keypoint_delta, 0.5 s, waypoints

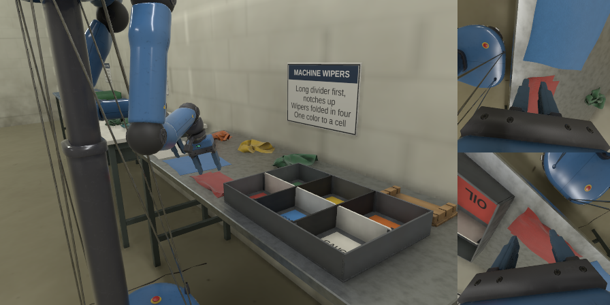R -90 407 1163, 26 96 14, -96 24 15, 62. L -227 399 1358, 30 94 18, 80 -35 50, 22. Base. Camera 512, -1 29 96, 100 5 0

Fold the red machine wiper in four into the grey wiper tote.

R529523570454522426475495520 L500500500 B500500500
